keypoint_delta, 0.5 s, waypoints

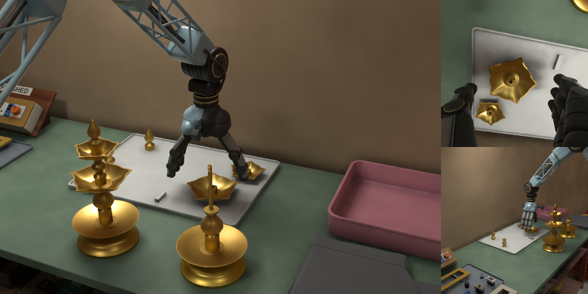R -44 700 1221, 0 100 0, -96 0 30, 152, tips 0 -90 176, 30 87 178, 0 87 178, -30 87 178. Base. Camera 780, -1 46 89, 100 2 0

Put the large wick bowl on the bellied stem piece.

R502518499494500503508500498t500505500i500495500m500496500r500495500 B500500500
